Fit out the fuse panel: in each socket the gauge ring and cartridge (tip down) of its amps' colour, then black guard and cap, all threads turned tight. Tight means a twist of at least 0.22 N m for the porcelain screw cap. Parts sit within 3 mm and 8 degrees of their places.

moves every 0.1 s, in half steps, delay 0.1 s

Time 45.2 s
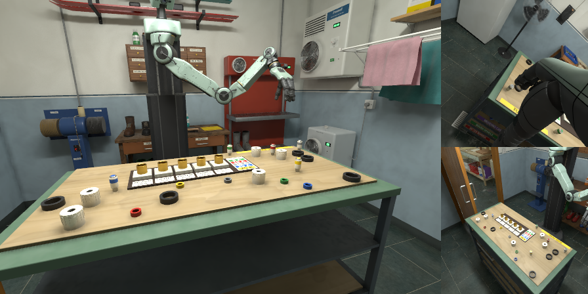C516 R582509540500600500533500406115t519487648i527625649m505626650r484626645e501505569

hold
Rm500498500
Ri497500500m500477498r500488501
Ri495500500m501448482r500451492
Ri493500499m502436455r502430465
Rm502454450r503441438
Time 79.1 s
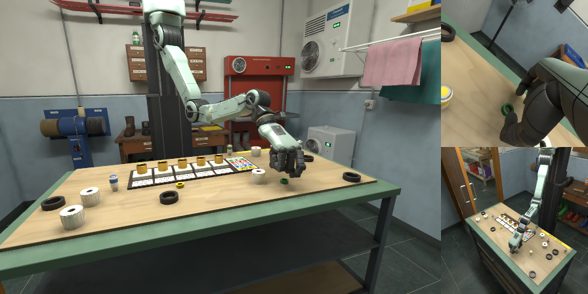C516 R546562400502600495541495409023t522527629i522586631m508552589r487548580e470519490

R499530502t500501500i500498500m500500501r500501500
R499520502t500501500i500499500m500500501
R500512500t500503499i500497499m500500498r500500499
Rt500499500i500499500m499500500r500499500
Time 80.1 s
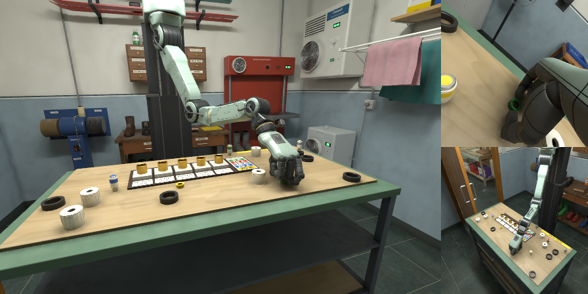C516 R546568400502600495541495409017t523530629i523581630m508552589r487548580e469520491

Ri500495500
Rt500502500i500495500
Ri500495500
Rt500499499i500499499r500500499
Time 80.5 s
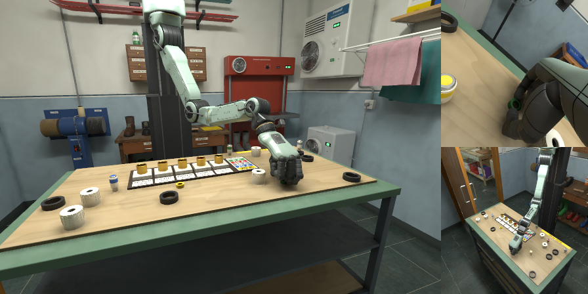C516 R546568400502600495541495409010t523535629i524575631m508552589r487548580e469520491

Rt500502498i500498498m500500497r500500497
Rt501505497i501496497m500500496r500500496
R500498500
R497482501t500505499i501494499m500500496r500500496
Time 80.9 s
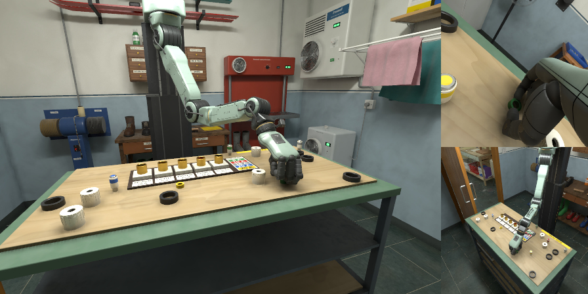C516 R546568400502600495541495409009t523535628i524574630m508552587r487548577e469520491

R493462500m500500496
R477442503i501494498m500500496r500500497
R458430508m500500496r500501497
R433438512500504500500
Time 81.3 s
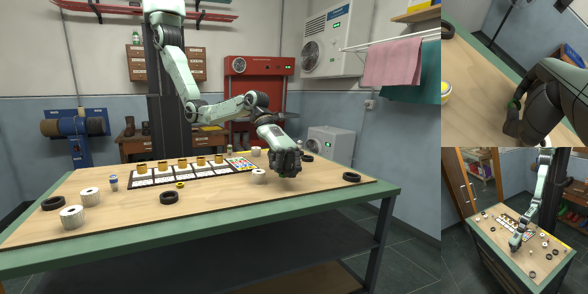C516 R543560400502600495541495409008t522536629i524574631m508553582r487548573e468521491

R410456515500506500500m500500496r500501497
R398476517502508501500
R392492518502510501500m500501497r500501497
R392500518502512501500
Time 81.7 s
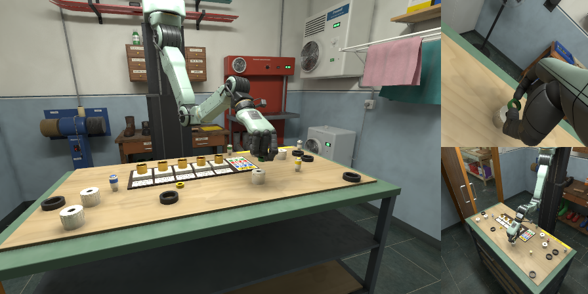C516 R525550404503600494537494407008t522536629i524574631m508553577r487550570e459526496

R392502518502512501500
R392502518501512503500m500501500r500502499
R392502518501512503500
R392502518502512501500
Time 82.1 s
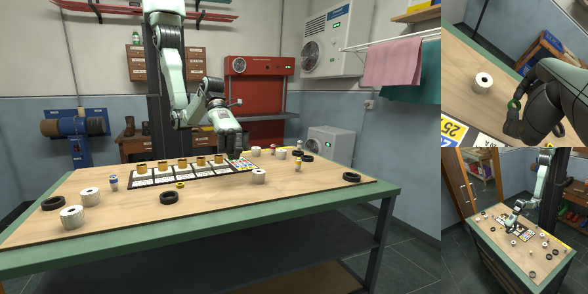C516 R501549408502600494528494404009t522536629i524574631m508554576r487551567e447532505

R392502518502512501500
R392502518501512503500
R392502518501512503500
R392502518502510501500
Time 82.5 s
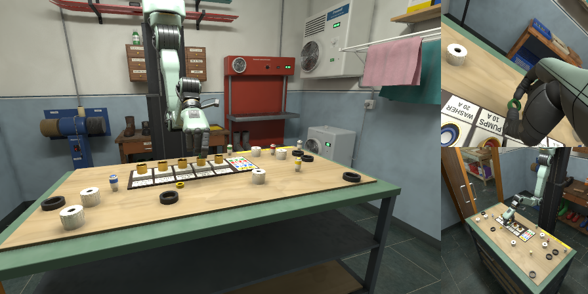C516 R478549412502600494520494402009t522536629i524574631m508554576r487552567e438535514

R393504516502508501500
R400508516
R413510514499504502500
R438512510
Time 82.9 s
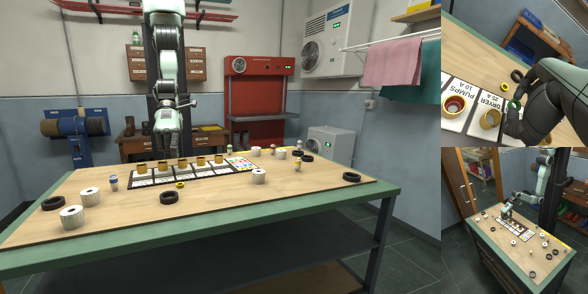C516 R455550416502600495514495401009t522536629i524574631m508554576r487552567e432537522

R464514507
R486508501
hold
hold
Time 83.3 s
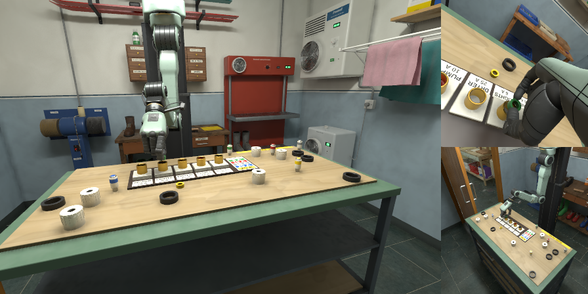C516 R445553417501600494513494401009t522536629i524574631m508554576r487552567e431537526

hold
R500506500
R501512498
R501514498
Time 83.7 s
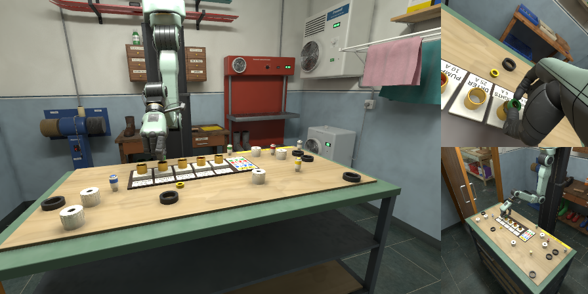C516 R445553417501600494513494401009t522536629i524574631m508554576r487552567e431537526

R500512500
R500508500
R500502500
hold
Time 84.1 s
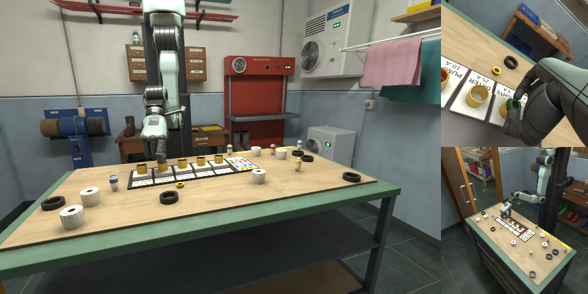C516 R445556417501600494513494401009t522536629i524574631m508554576r487552567e431537527

hold
Rt501504499i501496498
R500500500500502500500t500501499i500499499
R500500500500504500500t500499500i500501500
R500500500500506500500
Rt500499500
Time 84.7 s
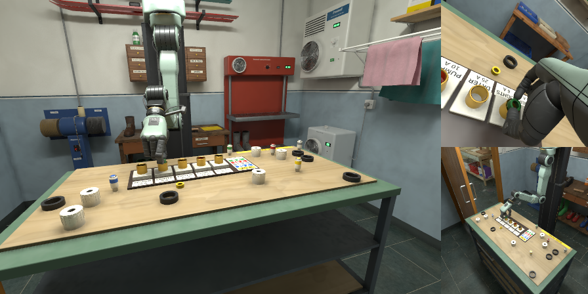C516 R445556417501600494511494401011t523535629i524575631m508554576r487552567e431537527

R500500500500504500500t500499500i500501500
Rt500496500i500503500
Rt500493501i499507499m500499504r500498504
Rt500495500m500498508r500497507
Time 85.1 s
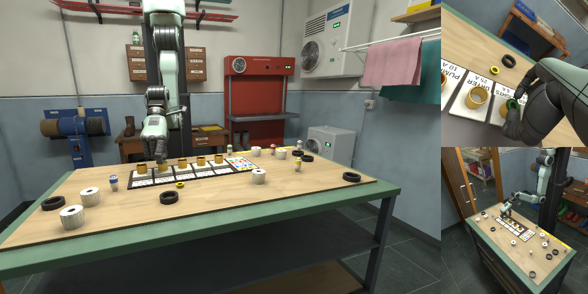C516 R445556417501600494508494401015t523532629i524577631m508554576r487552567e431537527

Rt500499500i499503500m500498509r500497508
R501498498t500500499i500502500m500499508r500499507
R508490491t499498499i499504500m500500505r500499505
R518482481500504500500t500498500m500501503r500500504
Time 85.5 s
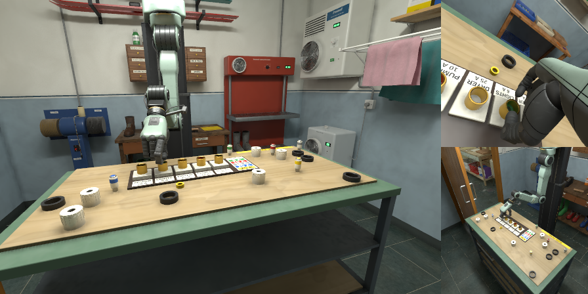C516 R446555416501600494508494401019t523529629i523583630m508552587r487549577e431537527

R525484473502516501500m500501502
R528490468502530501500r500500501
R527496469500534500500m500500501
R526498471498536499500
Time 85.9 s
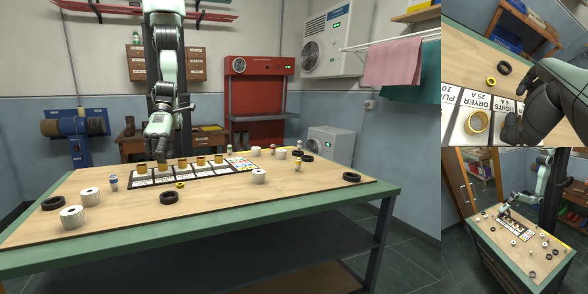C516 R451552410500600495493495400023t522527629i522586630m508553589r487549580e433536519

R524498475500536500500
R524500475500536500500
R525502473500536500500
R525504473500534500500
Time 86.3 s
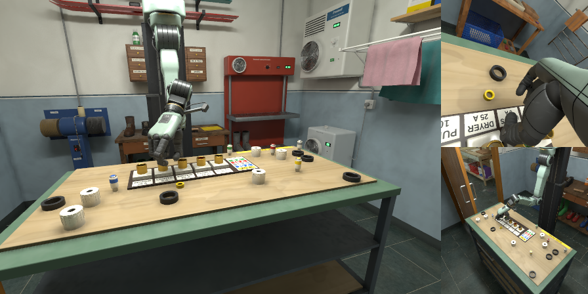C516 R456552404499600495465495406023t522527629i522586630m508553590r487548580e438535511

R524508475499534502500
R521512475499536502500
R521520475500534500500
R520528477500530500500
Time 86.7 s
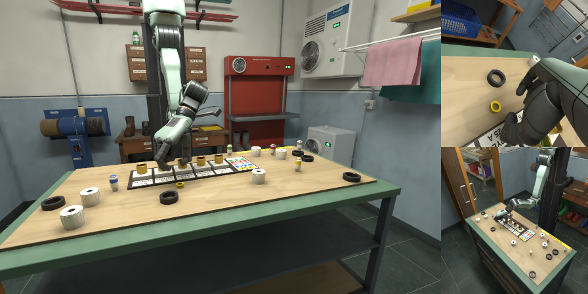C516 R461555398497600495441494419023t522527629i522586630m508553590r487548580e444532502

R513532486500520500500
R506528494
R501516498
R500504500500500500500
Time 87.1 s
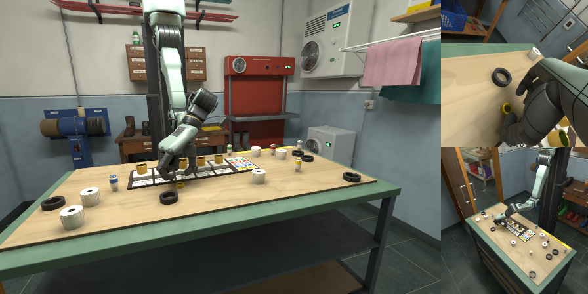C516 R464561396496600496432495427023t523527629i522586630m508553590r487548580e448530497

hold
hold
R500516500t500502500i500498500
R501530498i500499500
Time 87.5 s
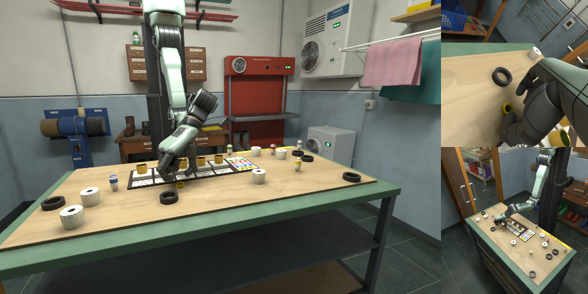C516 R464562396496600496431494427023t523527629i522586630m508553590r487548580e448529497

R501530498t500504499i501497499m500500498r500500498
R500522500t500499500i500500501m500499500r500500501
R499512502t500501500i500498500m500500499r500500499
Rt500499500i500499500m500500501r500500501
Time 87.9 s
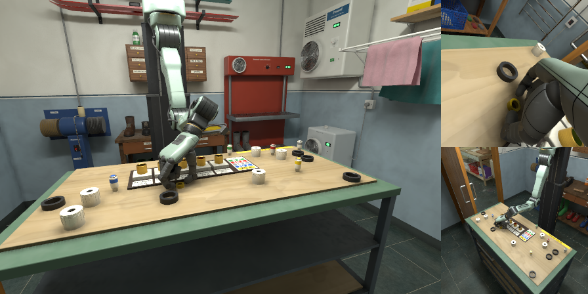C516 R464568396496600496432495427020t523529629i523584630m508552589r487548579e447530498

Rt500501499
Rt499500500
Rt500501500i500499500
Rt500504500i501496500
Rt500505500
Ri500496500
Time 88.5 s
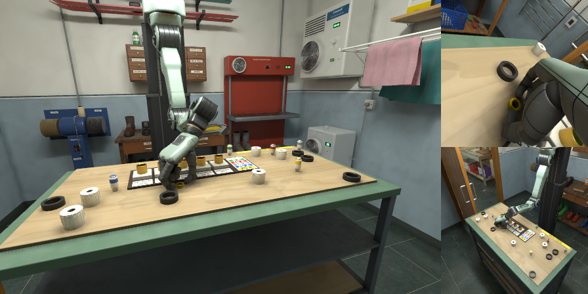C516 R464568396496600496432495427016t522532628i523581630m508552589r487548580e447530499

Ri500496500
Rt500501500i500496500
Rt500502500i501496500
Rt500498500i500500501
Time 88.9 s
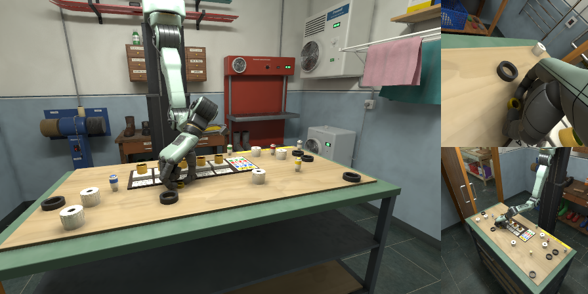C516 R464568396496600496432495427011t522535629i524576630m508552589r487548580e447530499

Rt500501499i500499499m500500499r500500499
Rt500503498i500497498m500500496r500500497
R500498500t501505498i501495497r500500496
R500484500m500500496
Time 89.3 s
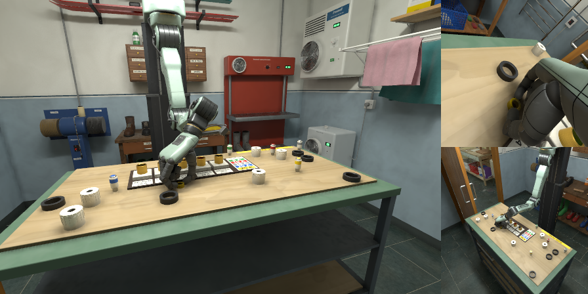C516 R464568396496600496432495427009t522536628i524575630m508553587r487548578e447530499

R499468502500498500500t501504499i501495499m500500496r500500497
R499448509500490500500m500500496r500500497
R498434520500480500500t500505499i501495499m500500496r500500497
R496438539500472500500i501494498m500500496r500501497
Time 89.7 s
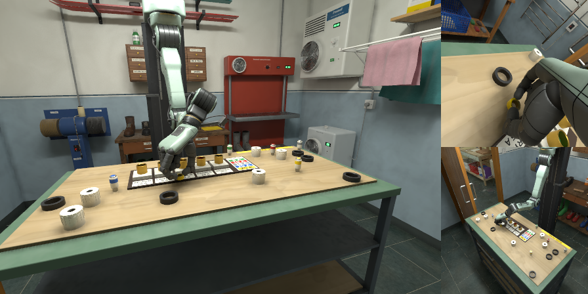C516 R464559397496600496436494424008t523536628i524575630m508553582r487549574e447530499

R494452554500468500500t500506498m500500496r500501497
R492470565500466500500
R493488572502468501500m500501497r500501497
R492502574502472501500
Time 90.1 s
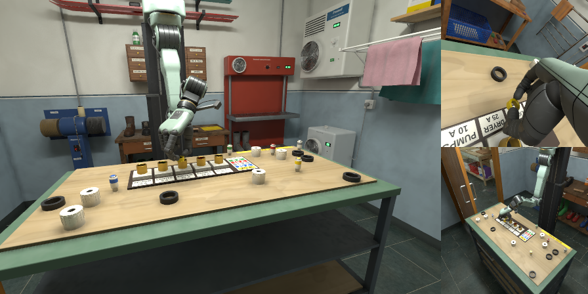C516 R462549409497600494456494410008t522536629i524574631m508553577r487550570e442534509

R493510568501478498500
R495514548501488498500r500502499
R497516526
R498510511t500505498
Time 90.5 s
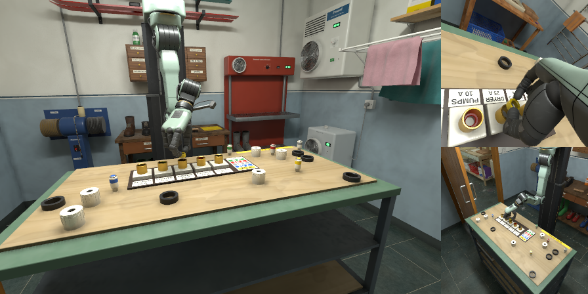C516 R461551422498600494469494405009t522536629i524574631m508554576r487551568e435537523

R501504503t500503499i500497499
Rt500502499m500500502r500499502
Rm500500503r500498503
R500502500m500499504
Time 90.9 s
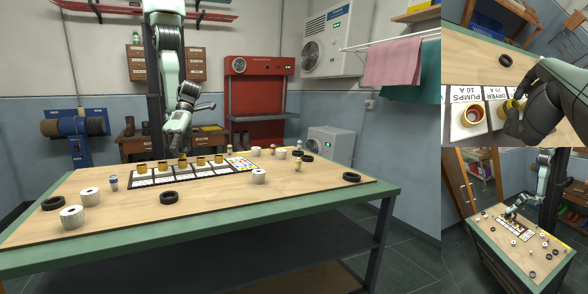C516 R461552423498600495469494405009t522536629i524574631m508554577r487551569e434537525

R500506500494500506500r500499502
R500512500487500511500
R500514500489500507500
R499512502
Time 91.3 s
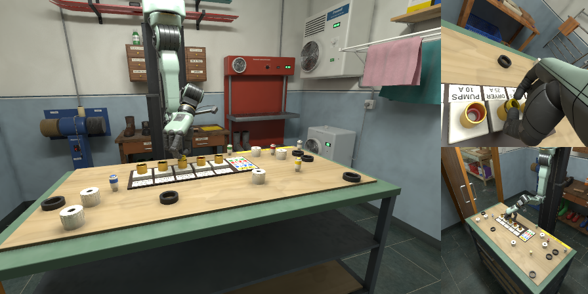C516 R461554423494599489469488406008t522536629i524574631m508553580r487550571e433537527

R500506500497500501500
hold
hold
hold
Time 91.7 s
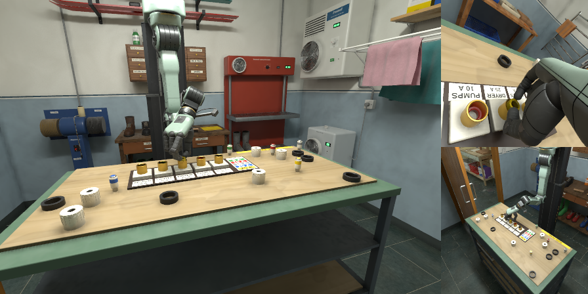C516 R461555423493599487469486406008t522536629i524574631m508553580r487550571e432537529

R500500500500502500500t500501499i500499499
R500500500500504500500t500499500i500499500
R500500500500504500500i500501500
R500500500500504500500
R500500500500504500500t500499500i500502500
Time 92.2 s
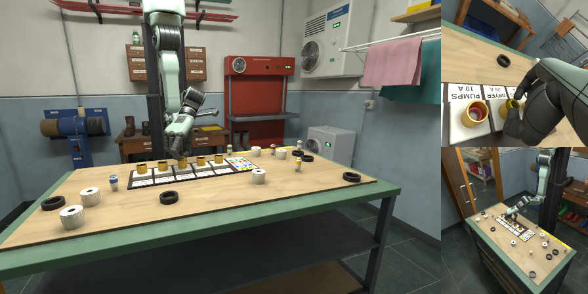C516 R461555423493599487467486407009t522535628i524574631m508553580r487550571e433537529

R500500500500504500500t500496500i499505500m500500504r500499503
Rt500495501i499506500m500500506r500499506
Rt500497500m500500507r500499506
Rm500500505r500499505
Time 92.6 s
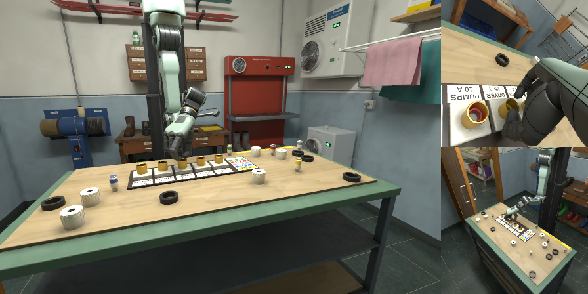C516 R461556423492599488465486408015t522532629i523579631m508552584r487549574e433537528

Rm500500503
R500498500t500499500i500502499m500500502
R507486504t500496500i499504499
R520474509
